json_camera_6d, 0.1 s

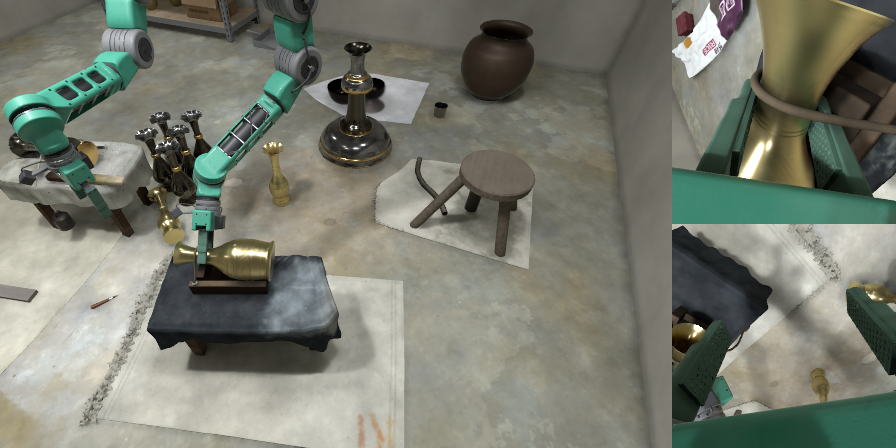R -613 -53 954, 1 67 74, -80 -44 41, 104. L -352 103 1012, -7 100 3, -7 -3 100, 41. Base. Camera 1168, -1 -67 -74
{"right": {"position": [-0.613, -0.053, 0.954], "rotation": [-0.604, 0.598, -0.527, -0.797, -0.441, 0.413], "gripper": 0.104}, "left": {"position": [-0.352, 0.103, 1.012], "rotation": [-0.995, -0.070, -0.069, -0.067, -0.032, 0.997], "gripper": 0.041}, "base": [0.000, 0.000, 0.000]}

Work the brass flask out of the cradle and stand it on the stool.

{"right": {"position": [-0.613, -0.053, 0.953], "rotation": [-0.604, 0.597, -0.527, -0.797, -0.441, 0.413], "gripper": 0.104}, "left": {"position": [-0.352, 0.101, 1.006], "rotation": [-0.994, -0.075, -0.074, -0.088, 0.194, 0.977], "gripper": 0.032}, "base": [0.000, 0.000, 0.000]}
